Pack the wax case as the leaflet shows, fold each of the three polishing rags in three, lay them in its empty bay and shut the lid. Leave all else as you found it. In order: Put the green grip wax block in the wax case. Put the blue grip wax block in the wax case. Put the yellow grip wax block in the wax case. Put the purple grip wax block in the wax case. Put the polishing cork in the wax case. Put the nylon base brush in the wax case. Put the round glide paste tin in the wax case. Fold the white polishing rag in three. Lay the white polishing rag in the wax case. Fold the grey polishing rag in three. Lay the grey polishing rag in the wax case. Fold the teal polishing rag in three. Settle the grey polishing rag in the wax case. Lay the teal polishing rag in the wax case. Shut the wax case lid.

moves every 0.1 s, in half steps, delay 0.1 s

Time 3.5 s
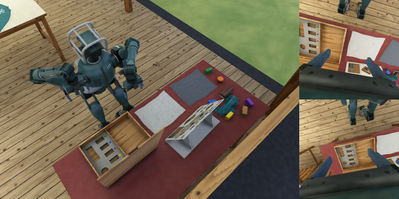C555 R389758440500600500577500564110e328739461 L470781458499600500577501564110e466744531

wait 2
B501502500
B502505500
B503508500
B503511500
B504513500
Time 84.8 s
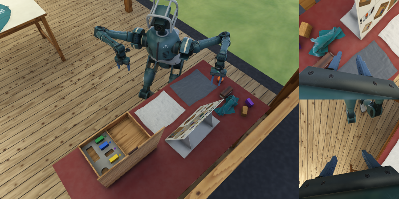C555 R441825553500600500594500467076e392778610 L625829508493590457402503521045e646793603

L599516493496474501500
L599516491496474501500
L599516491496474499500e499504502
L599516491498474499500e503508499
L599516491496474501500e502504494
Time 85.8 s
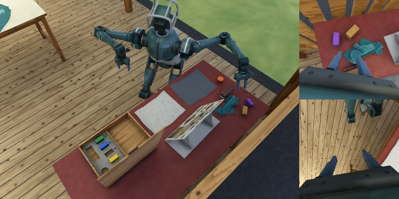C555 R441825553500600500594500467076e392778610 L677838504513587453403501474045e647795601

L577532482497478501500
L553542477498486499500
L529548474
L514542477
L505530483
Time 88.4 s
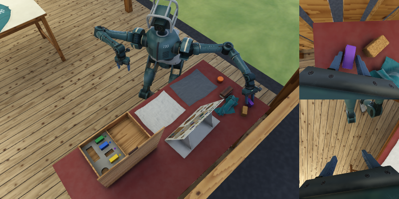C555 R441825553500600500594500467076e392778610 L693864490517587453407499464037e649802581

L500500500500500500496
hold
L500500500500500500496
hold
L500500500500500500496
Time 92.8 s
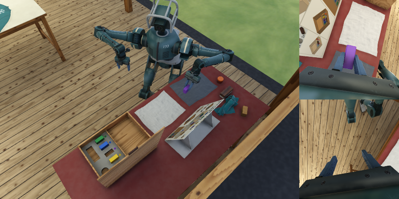C555 R441825553500600500594500467076e392778610 L560831499465587465430500571028e643803553

L411498464500518500500
L418500455
L420500448498504499500e433512412
L422498442e432508422
L426496443
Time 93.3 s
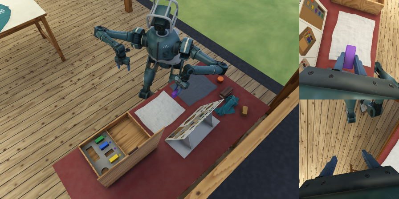C555 R441825553500600500594500467076e392777610 L540831489462587468436500577028e630808531

L434498450
L444498457499500502500
L460500468
L473500479
L487498489
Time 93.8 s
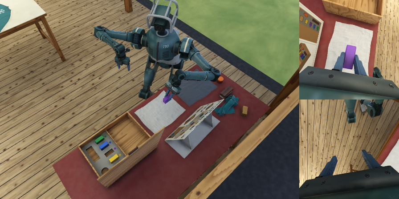C555 R441825553500600500594500467076e392778610 L526831477462587468436500577028e614809518

hold
hold
hold
L500500500 B502499500
B507496500
B515491500
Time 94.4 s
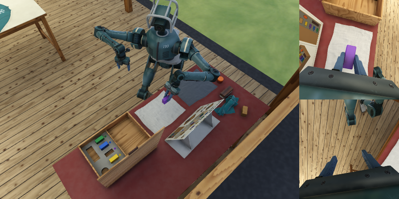C555 R441825553500600500594500467076e392778610 L524831476461586468436500577028e612809516

B524486500
B532482500
B538479500
B544475500
B549472500
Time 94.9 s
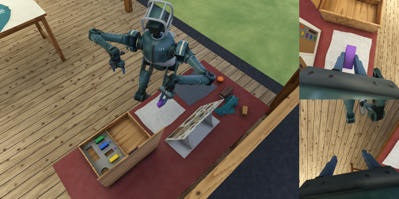C555 R427825541500600500594500467076e376778597 L511831465461586468436500577028e596809503

B554469499
B559467499
B562465500
B562464500
B563464500
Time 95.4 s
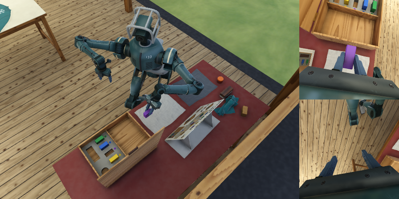C555 R401825519500600500594500467076e349778574 L485831443461586468436500577028e569809480

B562465500
B561465500
B558466500
B554469500
B550472500
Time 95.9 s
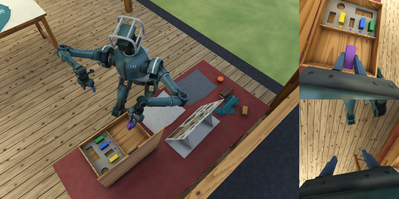C555 R375825497500600500594500467076e327778555 L459831421461587468436500577028e546809461

B545475499
B538478499
B531482500
B524487500
B516491500
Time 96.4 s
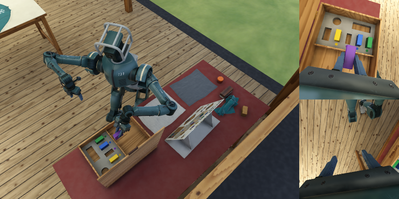C555 R355825481501600500594500467076e307778539 L439831405461587468436500577028e526809444

B508495500
hold
hold
hold
hold
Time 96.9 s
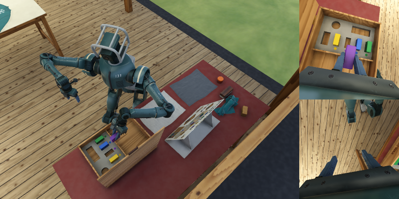C555 R352825478500600500594500467076e303778535 L435831402461586468436500577028e523809441

L490508491
L481518479
L468530467
L459536458
L456540455
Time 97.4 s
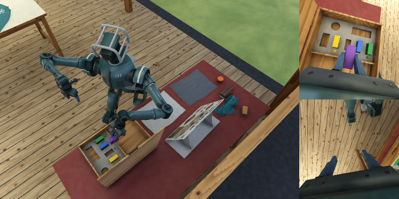C555 R352825478500600500594500467076e303778535 L432834398461587468436500577028e519811439

L457544457
L467552466
L478558476
L489558488
L495552496
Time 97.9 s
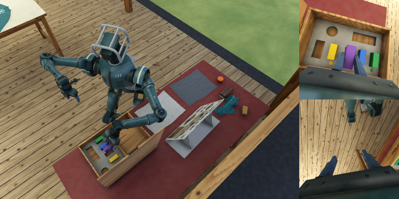C555 R352825478500600500594500467076e303778535 L422847388462587468436500577028e509816436

L498540499500498500500
L498528499
hold
L500502500
hold
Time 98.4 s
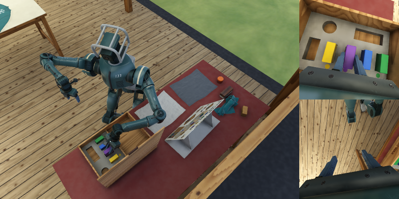C555 R352825478500600500594500467076e303778535 L422857387462587468436500577028e509820436

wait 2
L500500500
L499502497
hold
L498506499
L500508500
L500510500
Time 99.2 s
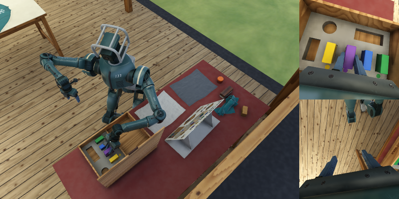C555 R352825478500600500594500467076e303778535 L421857387462587468436500577028e509820436

L500508500
L500510500
L500510500
L500510500
L500508500
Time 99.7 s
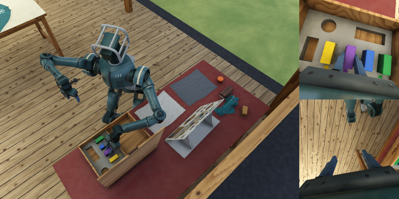C555 R352825478500600500594500467076e303778535 L421860387462587468436500577028e509822437

L500508500
L500508500
L500508500
L500508500
L500510500
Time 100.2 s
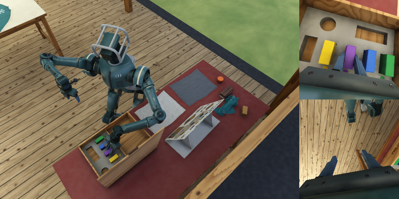C555 R352825478500600500594500467076e303778535 L421862387462587468436500577028e509823437

L500510500
L500500500
hold
hold
hold
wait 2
